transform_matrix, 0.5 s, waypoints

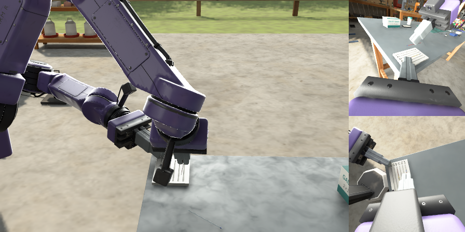R 340 -499 50, 48 41 -77, 64 -76 0, 0. L 353 -408 22, 7 -97 -23, -100 -7 -1, 0. Camera -102 -956 411, 62 68 -40, 74 -68 -1
right matrix: 0.591 0.644 0.485 0.340 0.501 -0.765 0.406 -0.499 0.632 0.003 -0.775 0.050; gripper: 0.000
left matrix: 0.011 -0.998 0.067 0.353 -0.231 -0.067 -0.971 -0.408 0.973 -0.005 -0.231 0.022; gripper: 0.000

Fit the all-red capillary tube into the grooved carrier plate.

right matrix: 0.554 0.691 0.464 0.342 0.527 -0.723 0.447 -0.472 0.644 -0.003 -0.765 0.028
left matrix: 0.014 -0.998 0.068 0.354 -0.242 -0.069 -0.968 -0.409 0.970 -0.003 -0.242 0.018
